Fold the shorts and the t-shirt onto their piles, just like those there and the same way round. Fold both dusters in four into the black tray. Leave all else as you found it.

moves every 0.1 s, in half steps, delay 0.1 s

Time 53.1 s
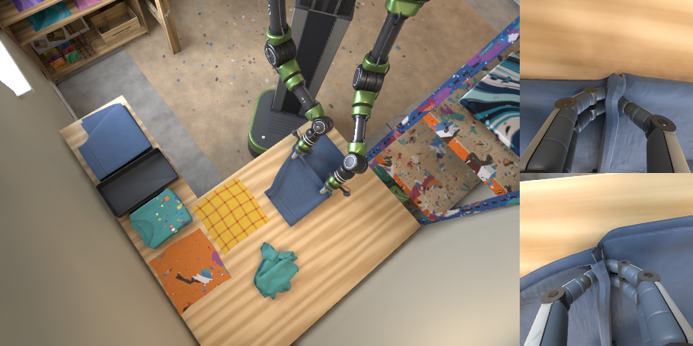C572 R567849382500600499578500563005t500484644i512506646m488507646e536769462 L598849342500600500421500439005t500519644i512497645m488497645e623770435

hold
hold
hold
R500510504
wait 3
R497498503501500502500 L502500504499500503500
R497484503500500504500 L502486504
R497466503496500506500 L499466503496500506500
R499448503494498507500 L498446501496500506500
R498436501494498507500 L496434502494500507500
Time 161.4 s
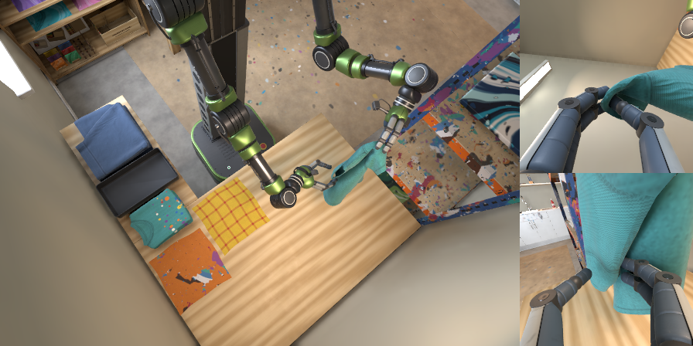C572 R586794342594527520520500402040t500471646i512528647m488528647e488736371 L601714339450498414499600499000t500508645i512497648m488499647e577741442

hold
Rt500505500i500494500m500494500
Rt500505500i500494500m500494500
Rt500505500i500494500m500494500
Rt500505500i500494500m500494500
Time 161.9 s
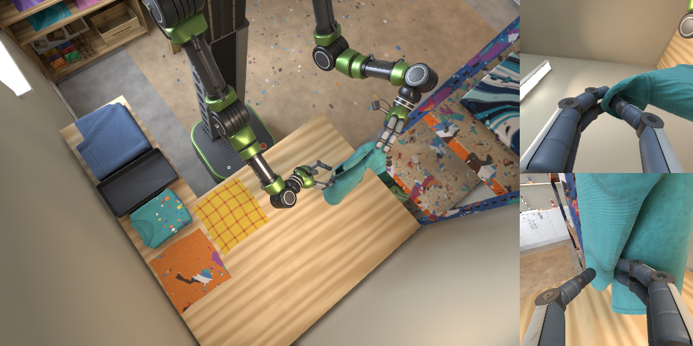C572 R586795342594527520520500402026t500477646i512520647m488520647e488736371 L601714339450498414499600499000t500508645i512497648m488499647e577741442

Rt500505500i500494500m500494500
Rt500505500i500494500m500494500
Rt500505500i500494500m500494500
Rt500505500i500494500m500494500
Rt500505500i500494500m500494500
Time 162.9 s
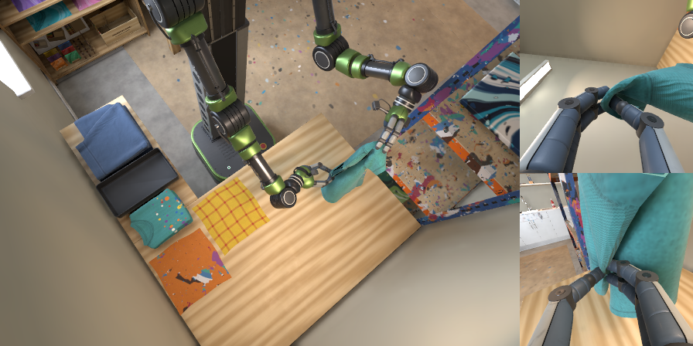C572 R586795342594527520520500402000t500490647i512506648m488506648e488736371 L601714339450498414499600499000t500508645i512497648m488499647e577741442

Rt500518491i500485493m500485493
Rt500527484i500477488m500477488
Rt500529483i500476487m500475487
Rm500480488
Rm500481489
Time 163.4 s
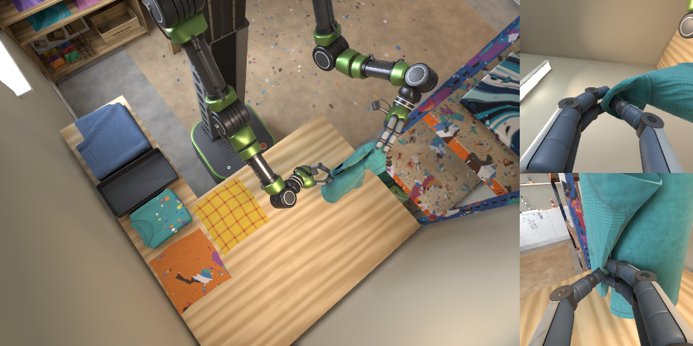C572 R586795342594527520520500402000t500493645i512504647m488501646e488736371 L601714339450498414499600499000t500508645i512497648m488499647e577741442

hold
hold
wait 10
R491498495495500502500 L502502505500496500500
R483494490488502503500 L509502509502492499500
R470488483480504505500 L515504515502486499500
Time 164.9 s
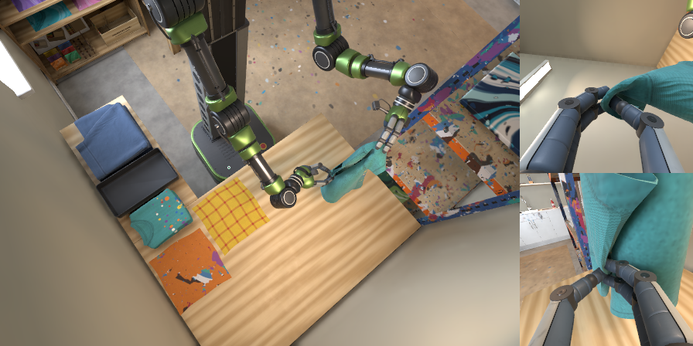C572 R585794342594527519520500402000t500493645i512504647m488501646e488737371 L601714339450498413499600499000t500508645i512497648m488499647e577741442

R462484480475508507500 L522504519504482498500
R460476474470510507500 L524506520504480500500
R459474472468510508500 L527506521504480500500
R461470471468510508500 L527508521504480500500
R464470472468510508500 L527510521504480500500
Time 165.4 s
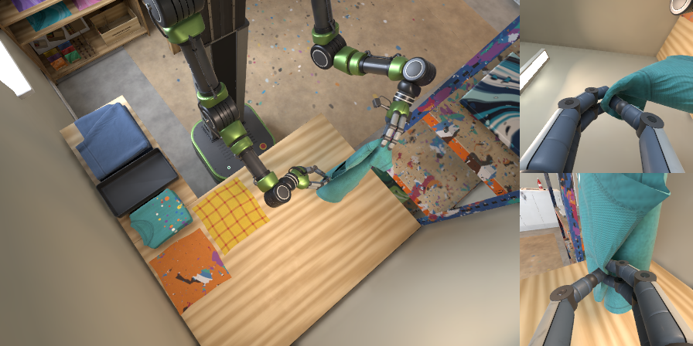C572 R579791336593534509516483403000t500493645i512504647m488501646e478744380 L606715342461501408499600501000t500508645i512497648m488499647e576743445

R466468473468510508500 L526510519506478499500
R469466474468510508500 L526508519506478499500
R472462477468508508500 L524508520505478498500
R473462479468508508500 L524510520504480500500
R475460478468510508500 L522510521504480500500
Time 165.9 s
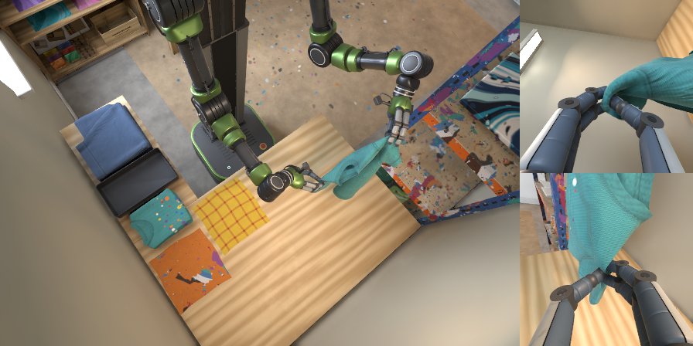C572 R572784330591540494511462408000t500493645i512504647m488501646e472748387 L613717346475505403499600505000t500508645i512497648m488499647e574745448

R477456478468510508500 L524512520504480500500
R477452478468510508500 L522512521504478498500
R479446479468510508500 L523512522504478498500
R479444479468510508500 L522512521504478500500
R482442480469510509500 L522512521504480500500
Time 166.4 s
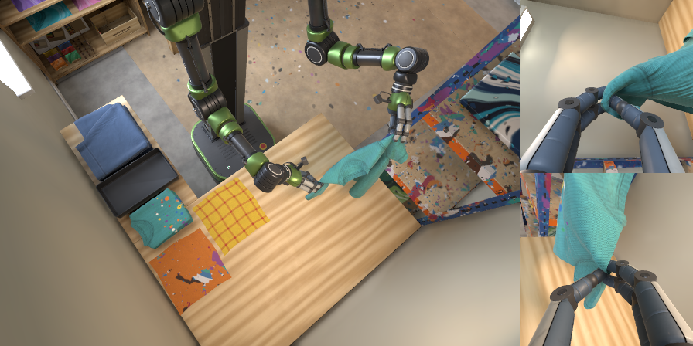C572 R567774325588543479508442419000t500493645i512504647m488500646e468750392 L619720350490508401498600508000t500508645i512497648m488499647e571747451

R484440479467508510500 L522516519506480499500
R487438482468510508500 L522514519506478499500
R490438483468510508500 L519516518506478499500
R493438485468510508500 L517516514504478500500
R497440488468508508500 L515516513504480500500
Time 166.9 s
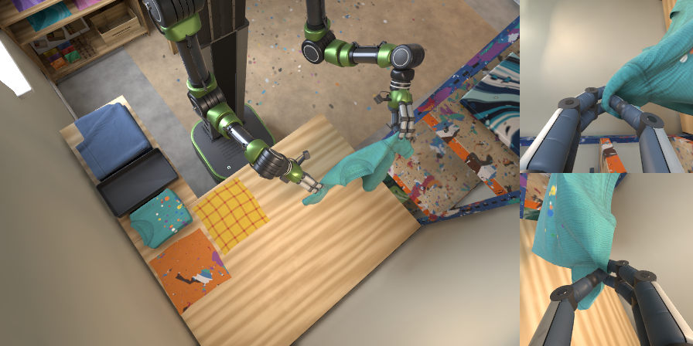C572 R564762320583541463507426433000t500493645i512504647m488500646e468751394 L624722353505512401497599512000t500508645i512497648m488499646e568748454

R500440489467508508500 L512516512504480498500
R500442491468510508500 L512516512504478500500
R503440492468510508500 L509518511504478500500
R501440493468510508500 L509518511504478500500
R503440492467510508500 L509518509506480499500
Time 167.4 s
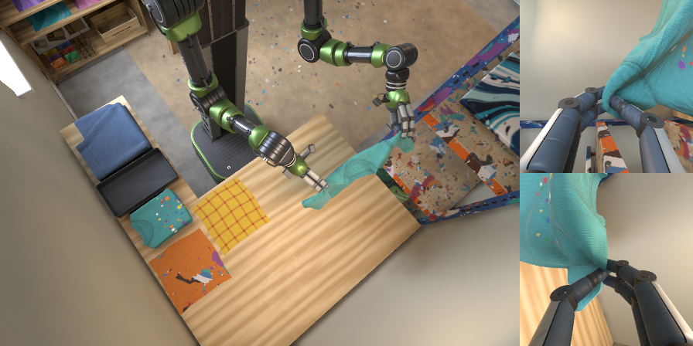C572 R564749317578536449508413451000t500493645i512504647m488500646e469751395 L628726356520515403494599514000t500508645i512497648m488499646e565749456

R503440492467510508500 L509520509506480499500
R503440492468510508500 L506520508506480499500
R504440494468510508500 L506522508504478498500
R504440494468508508500 L503520507504478498500
R502450495473508508500 L502518505504482498500
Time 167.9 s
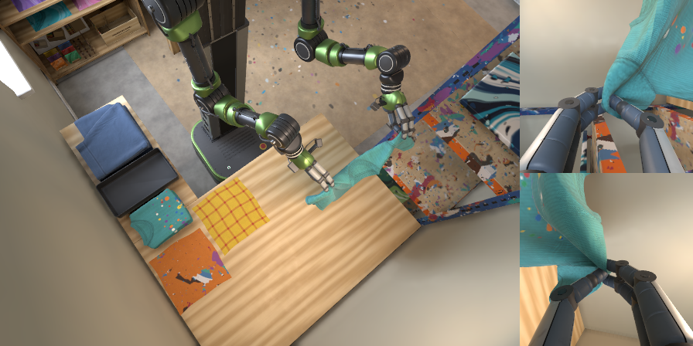C572 R565736315572527436511405472000t500493645i512504647m488500646e473750395 L630730357535519408492598517000t500508645i512497648m488499646e562750457

R503460497478506505500 L500514504504486500500
R499476498
R500488500
hold
hold
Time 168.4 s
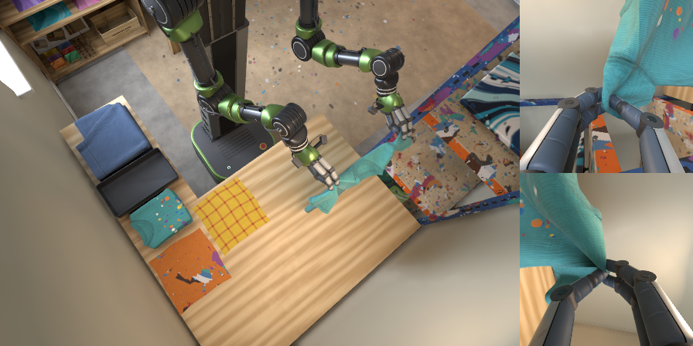C572 R566728314568521430514402485000t500493645i512504647m488500646e475749395 L631733358543521412491598519000t500508645i512497648m488499646e560751458

hold
hold
hold
R496502502 L496500502
L496500500
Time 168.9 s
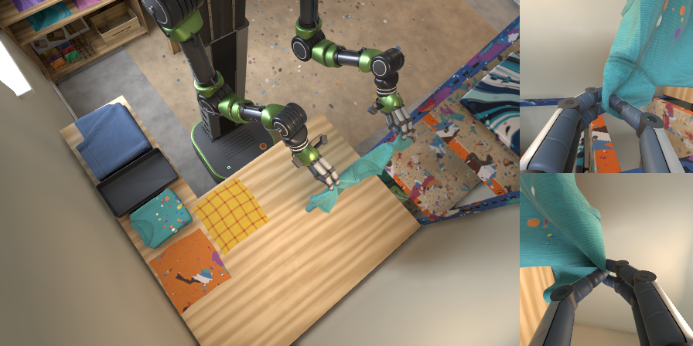C572 R566728314568521430514402485000t500493645i512504647m488500646e475749395 L631733358543521412491598519000t500508645i512497648m488499646e560751458

hold
L496500500
hold
hold
hold
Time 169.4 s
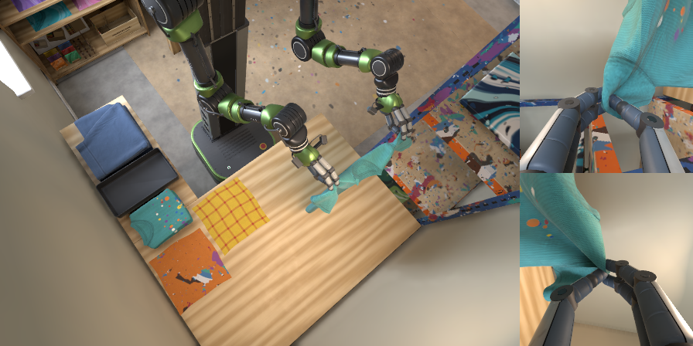C572 R566728314568521430514402485000t500493645i512504647m488500646e475749395 L631733358543521412491598519000t500508645i512497648m488499646e560751458

hold
hold
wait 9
R504502489 L505500491
R514502476 L513500479
R526502460501502502500 L526502460
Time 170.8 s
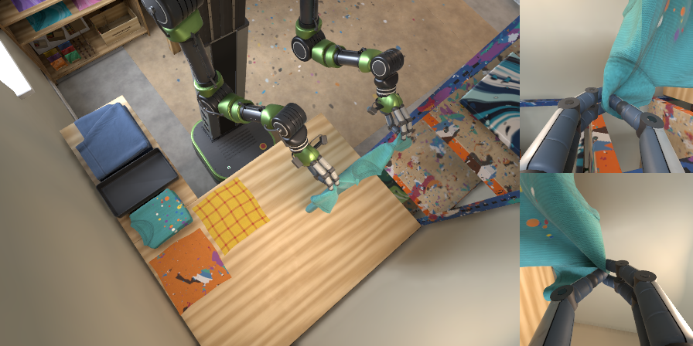C572 R566728313568521430514402485000t500493645i512504647m488500646e475749395 L631733357543521412491598519000t500508645i512497648m488499646e560751458

R535504447 L535506445
R540506438 L542506437
R543508435501502502500 L543508435503500501500
R541508436 L543508435
R540510438503502501500 L541510436503500501500
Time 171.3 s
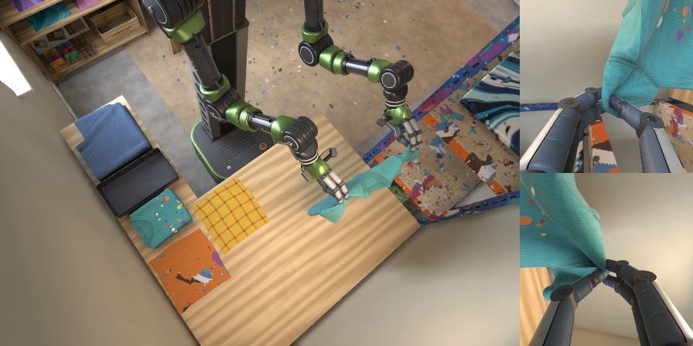C572 R573729302567522429515402484000t500493645i512504647m488500646e482745387 L638733346543521412491598519000t500508645i512497648m488499646e566747449

R540512438503502501500 L540512438
R540514438 L540514438503500501500
R539516436501504502500 L540516438
R540520438502504504500 L542520437503500501500
R538524439 L540524438503500501500
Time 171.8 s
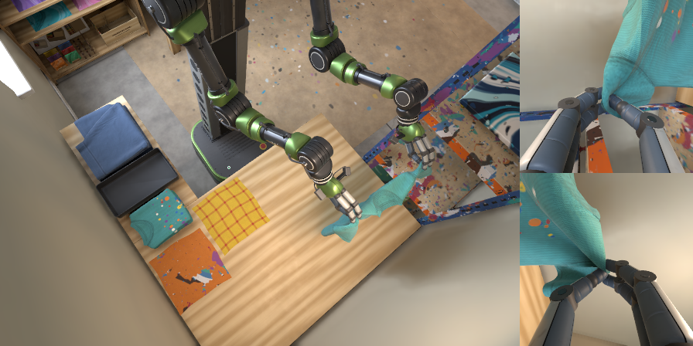C572 R582731289566523429516403483000t500493645i512504647m488500646e491739378 L647736333543523413490597521000t500508645i512497648m488499646e574741439

R538528443503500503500 L539528441505500502500
R535534445503500503500 L538532443505500502500
R534540448504500505500 L537536446505500502500
R533548450504500505500 L534544448505500502500
R528554455506500504500 L530550454506498504500
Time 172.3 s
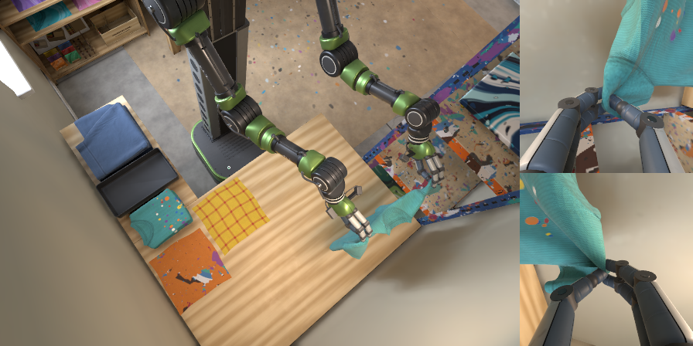C572 R591738276564527428518404481000t500493645i512504647m488500646e498731370 L656742319542526413489597524000t500508645i512497648m488499646e582733429

R520562467506500504500 L521558464506498504500
R511568480507500506500 L513562479509500505500
R496570502508500507500 L499566498509500505500
R485568520508500507500 L488564516509500505500
R476566535507500506500 L479564531509500505500
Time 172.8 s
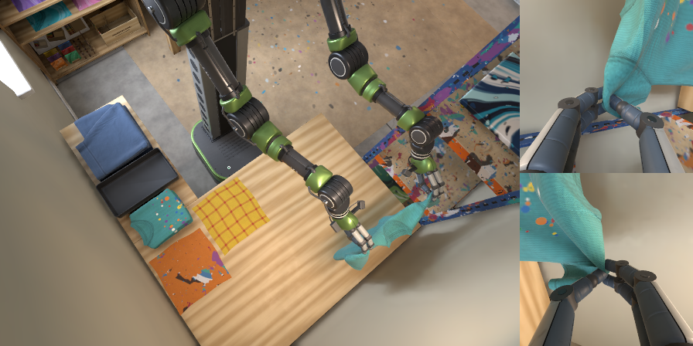C572 R595751269563532430522405476000t500493645i512504647m488500646e502724365 L661754312542532415486595528000t500508645i512497648m488499646e586726423

R472566541507500506500 L475562537508500503500
R470564542507500506500 L473558538508500503500
R469562543507500506500 L471560539510500502500
R468562545507500506500 L470558542509500505500
R467560548507500506500 L468556545508500503500
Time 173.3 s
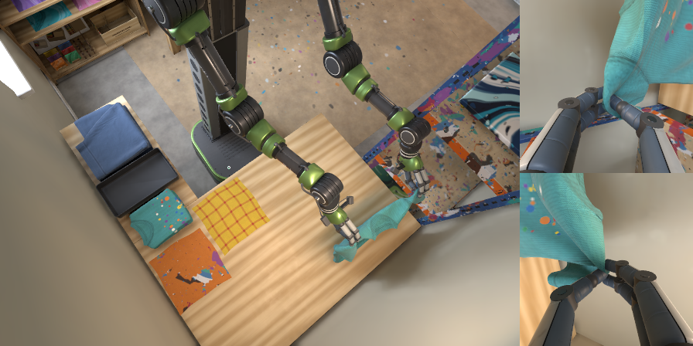C572 R590764276562539431526408471000t500493645i512504647m488500646e498731370 L657768319541538417483593534000t500508645i512497648m488499646e583731427

R465556549505500506500 L467556548506500504500
R466554550504500505500 L465552549506500504500
R466554550504500505500 L465552549506500504500
R466556550506500504500 L465552549506500504500
R465556549506500504500 L467554548507500501500
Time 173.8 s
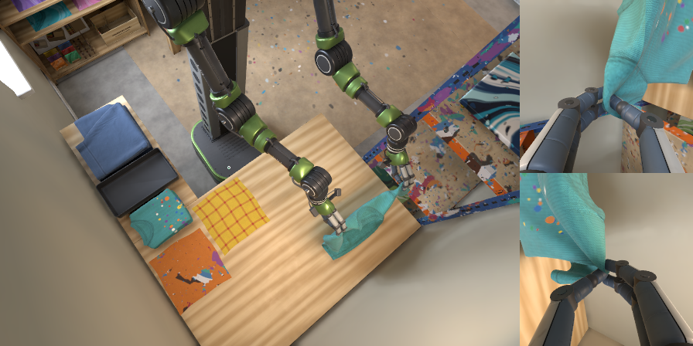C572 R584777286560544433530410468000t500493645i512504647m488500646e492738377 L650779328539543419481590539000t500508645i512497648m488499646e577738435

R465556549506500504500 L467556548507500501500
R465556549505500506500 L468554547508500503500
R465556549505500506500 L467554548506500504500
R465556549505500506500 L468554547506500504500
R467558548507500506500 L467556548508500503500
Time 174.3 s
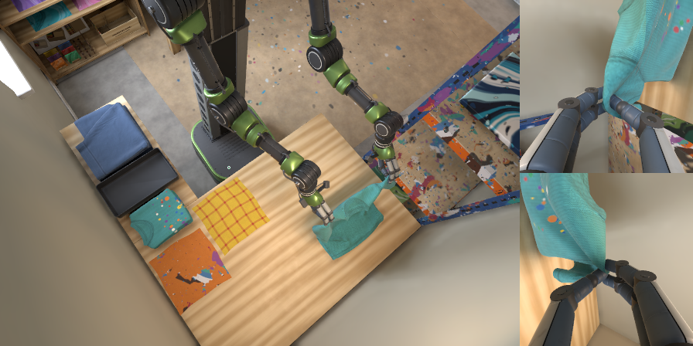C572 R577788296558549435533413464000t500493645i512504647m488500646e485743384 L644790338538548421479588543000t500508645i512497648m488499646e571743442

R467556548507500506500 L468556545508500503500
R467558548506500504500 L466556546508500503500
R465556549506500504500 L466556546506500504500
R465558549506500504500 L467556548506500504500
R465556549505500506500 L467556548508500503500
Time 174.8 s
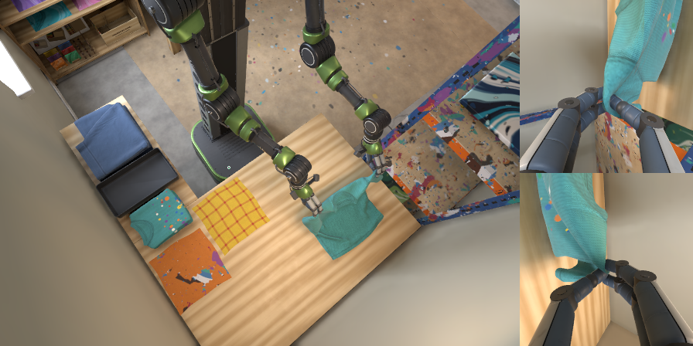C572 R570800306556554437536416460000t500494645i512504647m488500646e479747391 L637802348537553424477585548000t500508645i512497648m488499646e566747449

R466556550505500506500 L467554548508500503500
R466556550505500506500 L467554548508500503500
R466556550507500506500 L467554548509500505500
R465554549507500506500 L467554548509500505500
R466554550507500506500 L467552550509500505500
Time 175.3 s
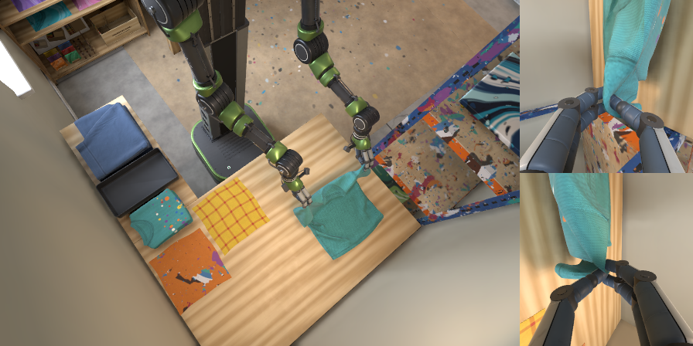C572 R563812317554559440540419457000t500494645i512504647m488500646e474750396 L630814358536558427475581552000t500508645i512497648m488499646e561750455

R466552550507500506500 L466552550508500503500
R464552551507500506500 L466550550508500503500
R464552551507500506500 L466550550508500503500
R463552554507500506500 L464548551508500503500
R463550554507500506500t500525485 L464548551509500505500
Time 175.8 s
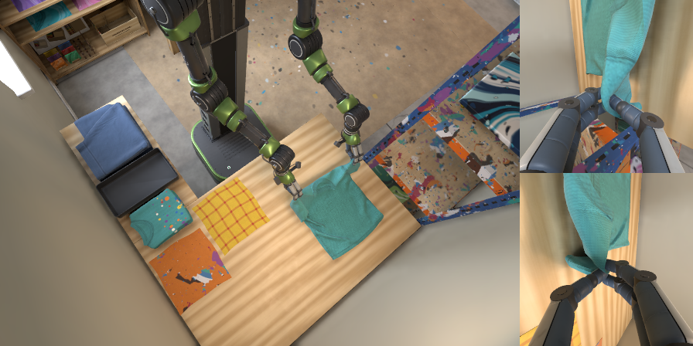C572 R556823327551564443543423453000t500494645i512504647m488500646e468752401 L623825368534564431472577557000t500508645i512497648m488499646e556752461

R463550554508500507500 L464548551509500505500
R463548554508500507500 L466546550509500505500
R463548554508500507500 L464546551511500504500
R461548555510500507500 L464544551511500504500
R461546555510500507500 L463542554511500504500
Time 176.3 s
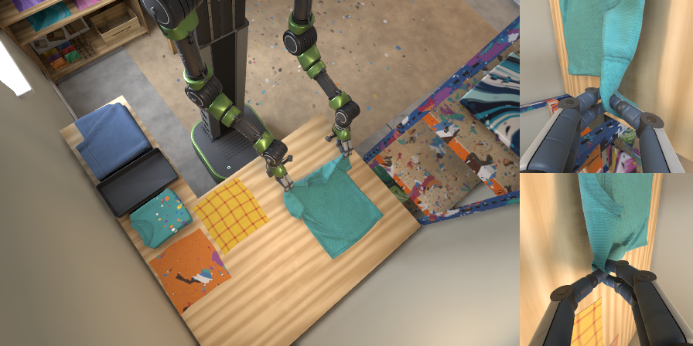C572 R548833338548569446547428449000t500494645i512504647m488500646e463753406 L616834379532569435470573562000t500508645i512497648m488499646e552753466

R460544557510500507500 L463540554510500507500
R462540557508498507500 L463538554510500507500
R465534549508500507500 L468532545509500505500
R473526538507500506500 L474524536508500503500
R482516523 L483514521505500502500
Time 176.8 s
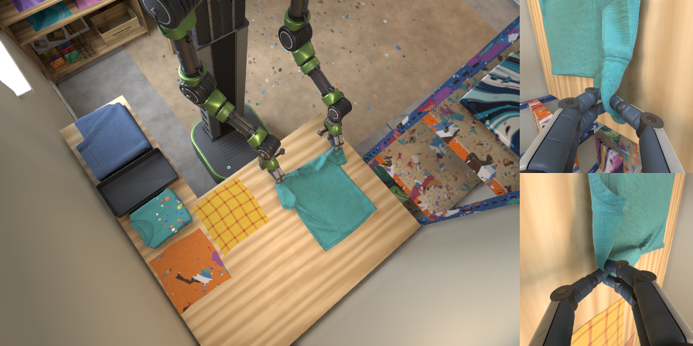C572 R540842350544575451550434445000t500494645i512504647m488500646e458754410 L609843390529574440467567567000t500508645i512497648m488499646e548754471

R492508512 L491506510
hold
hold
hold
hold
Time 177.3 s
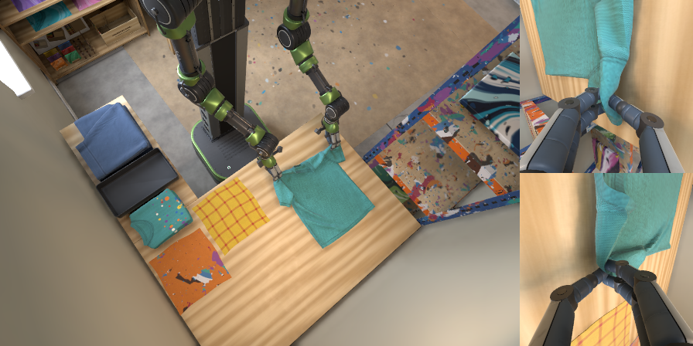C572 R538844353543577452551436443000t500494645i512504647m488500646e457754410 L607844392528576442467565568000t500508645i512497648m488499646e547754472

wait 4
Rt500521487i500481489m500485491 Lt500477487i500520489m500516491
Rt500507495i500496495m500500497 Lt500492494i500505494m500501496
Rt500489500i500513499m500513500 Lt500509499i500487498m500484500
Rt500482501i500517499m500520500 Lt500516501i500483499m500478501
Rt500479502i500519500m500519502 Lt500519502i500479500m500478501
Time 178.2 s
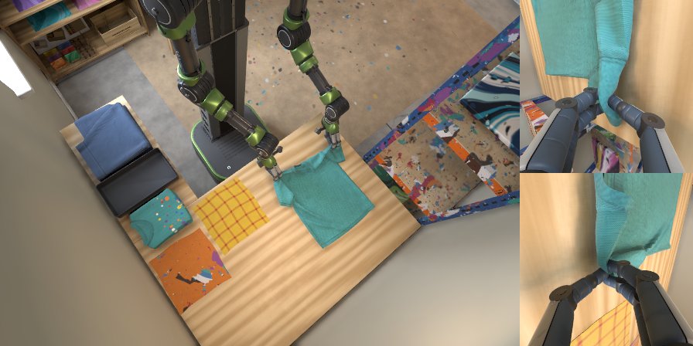C572 R538844353543577452551436443000t500494643i512506646m488503645e457754410 L607844392528576442467565568000t500508643i512495646m488496645e547754472

Rt500487501i500513500m500514501 Lt500512502i500487501m500487501
Rt500496501i500505501 Lt500504500i500494500m500495500
hold
Rt500501500
hold
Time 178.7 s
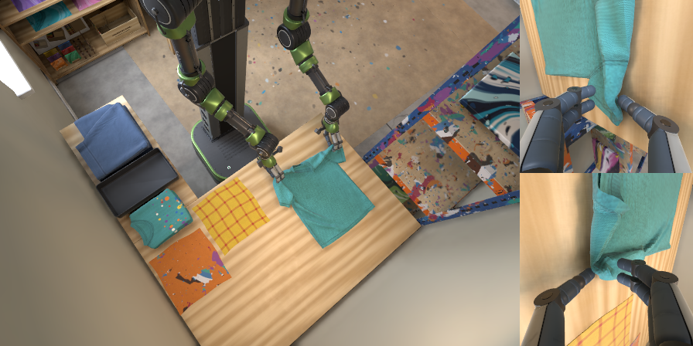C572 R538844353543577452551436443030t500476646i512523647m488523646e457754410 L607844392528576442467565568031t500524645i512477646m488476647e547754472

Lm500501500
hold
R497500503 L497502503
R493500510 L493500510
R487500519 L487500519
R480500529 L480500529
R474500536 L474498536
R473498538 L473496538
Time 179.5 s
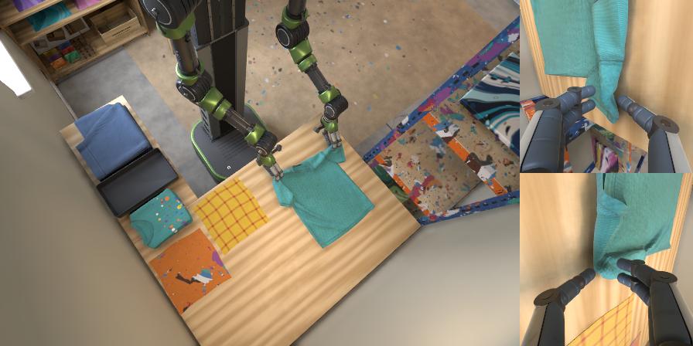C572 R537844355543577452551436443030t500476645i512523647m488523646e455754412 L605844395528576442467565569030t500524645i512477646m488477647e545754475

R473492538 L473490538
R477482532 L477482532
R480472529 L481472526
R486466522 L484466523
R487462519 L487462519
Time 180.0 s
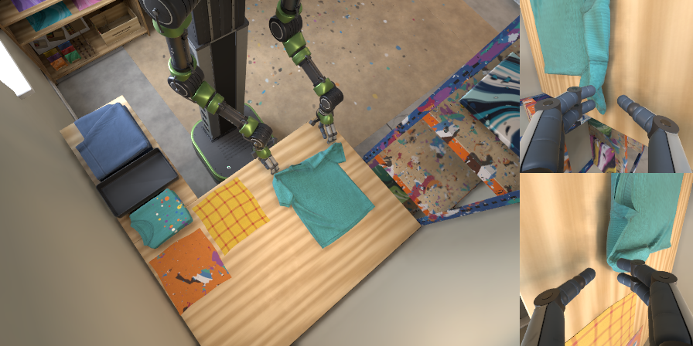C572 R532841362543577452551436443030t500476645i512523647m488523646e447754416 L600841402528576442467565568030t500524645i512477646m488477647e539754482

R488460516 L488460518
R489462516 L489464516
R492470512 L492470512
R495480509 L493480508
hold
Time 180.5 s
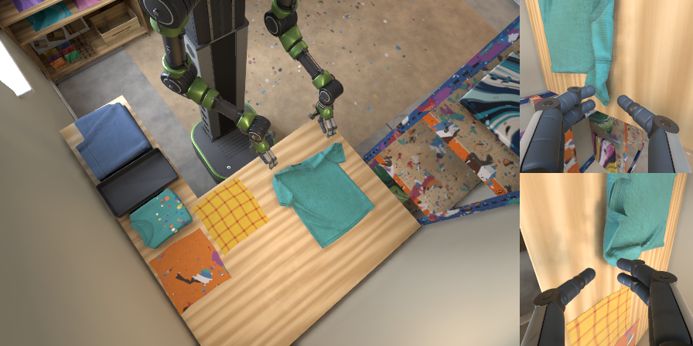C572 R530833366543577452551436443030t500476645i512523647m488523646e441753419 L598833405528576442467565569030t500524645i512477646m488477647e534753487

hold
R498500501
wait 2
L499500503
hold
R497500499497496503500t500502499i500498499m500499500 L497498499502502499500t500492500i500508500m500508500
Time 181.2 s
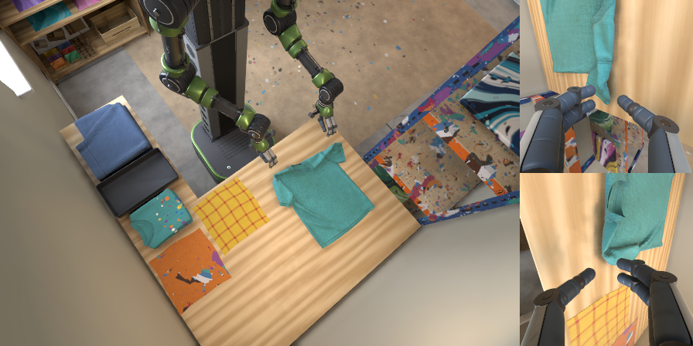C572 R529831366543577452551436443030t500476645i512523647m488523646e440753419 L598832406528576442467565568030t500524645i512477646m488477647e533753488

R492496493494490507500t500507498i500494498m500495499 L497496493505508496500t500489500i500512500m500512500
R486488484490482513500t500503500i500497500m500499500 L494492483507518492500t500489500
R478480475488474518500t500507498i500494499m500495499 L492488473512528488500t500494498i500505498m500505498
R474476470485468524500t500498501i500502501m500501501 L489484466514534487500t500498500i500503500m500503500
R470474467484466527500 L488480464516536486500t500494497i500505498m500505498
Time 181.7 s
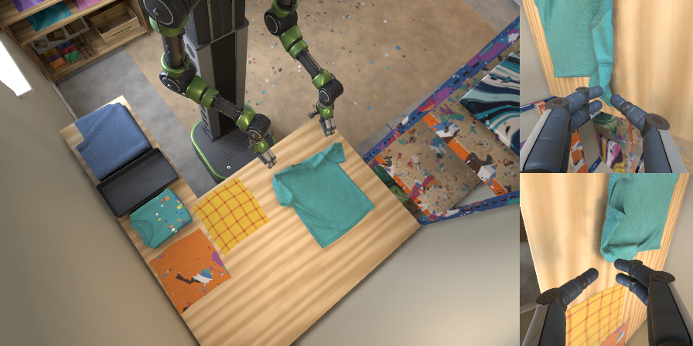C572 R528830364543577453560437451022t500480644i512519646m488520646e441753419 L597831403526577442475563573009t500514645i512487646m488488646e535753487

R472474467482464528500i500503501 L487480462516538486500t500486494i500511496m500511496
R471472465482464528500 L487480462518538486500t500499500i500501500m500501500
R472472467482464528500 L486482460518538486500t500496499i500504499m500504499
R472472467482464528500 L485482461518538486500t500508504i500494503m500495503
R472474467482464528500 L485482461515538485500t500505503i500496502m500496502
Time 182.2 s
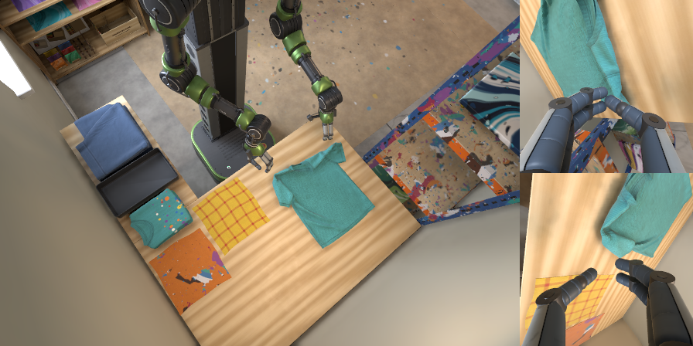C572 R522824357540580454581446477025t500478645i512521647m488521647e441753420 L594826395519582446502555584000t500507643i512493645m488493645e540754483

R474474466481464526500 L483482462515538485500i500496502
R475474468481464526500 L483482462516538486500
R475472468481464526500 L482484460516538486500
R475472468482466528500 L481484458516538486500
R475472468482466528500 L479484459515538485500
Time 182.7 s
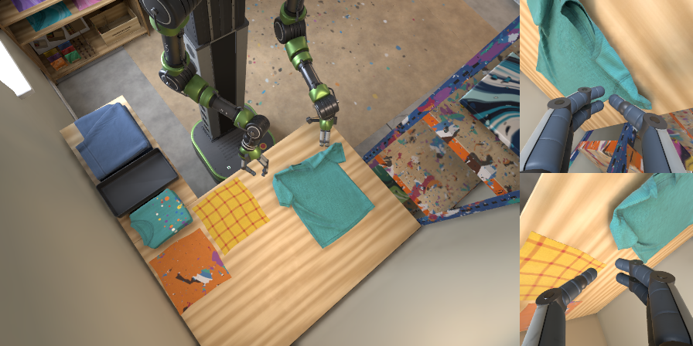C572 R516818349536581454592462506025t500478645i512521647m488521647e440753421 L591823387514586451531543585006t500512646i512489646m488490647e543754477

R476472467482464528500 L479482459515538485500
R476472467483464525500 L479484459516538486500
R476474467483464525500 L479484459517538488500
R476474467486462524500 L478486460517540490500
R477474469489462525500 L477484458518542492500
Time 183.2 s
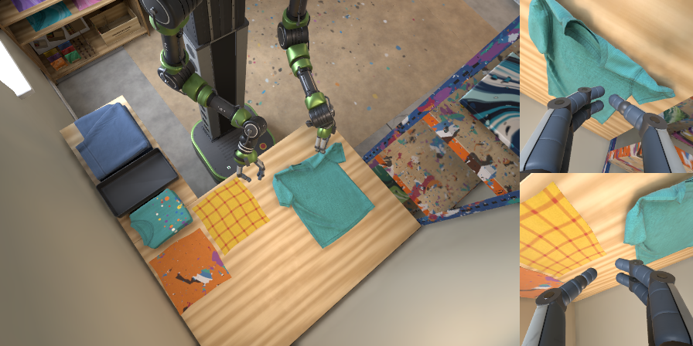C572 R511812342532582453593483534025t500478645i512521647m488521647e439752423 L587819378510590458558529577006t500512646i512489646m488490647e546754470

R477472469491462524500 L477486458516544493500
R479472468490462522500 L478484455517546494500
R478472466492460521500 L476486456517546494500
R478472466492460521500 L476484456517546494500
R479472468492460521500 L473486455517544494500
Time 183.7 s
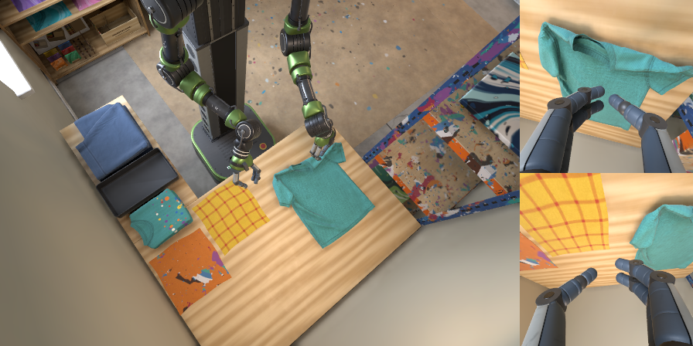C572 R507806335531584457580501559025t500478645i512521647m488521647e438752426 L582816369503595468580516557006t500512646i512489646m488490647e547753461

R479472468490460522500 L473486455517544494500
R482474469491460524500 L471488456517544494500
R482474469491462524500 L471486454517544494500
R483472468492462521500 L471486454517546494500
R481472467492462521500 L471486454517546494500
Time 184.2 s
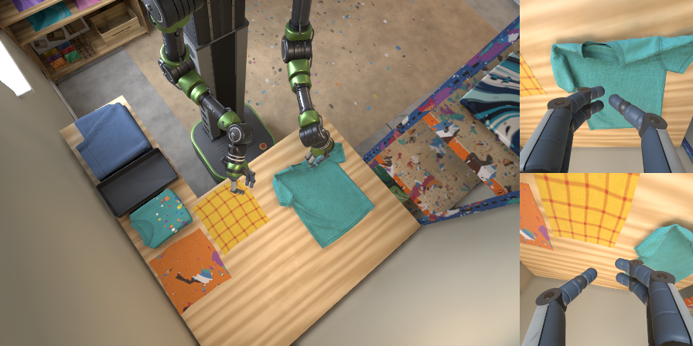C572 R503800328529587461558516580025t500478645i512521647m488521647e439752428 L576813359499598481595507530006t500512646i512489646m488490647e548750450

R481472467492460521500 L468488453515546495500
R483472468491460524500 L468488453515544495500
R483472468491460524500 L465488452515544495500
R485476472492464521500 L470490457515540495500
R487480475494470516500 L475492463513534494500
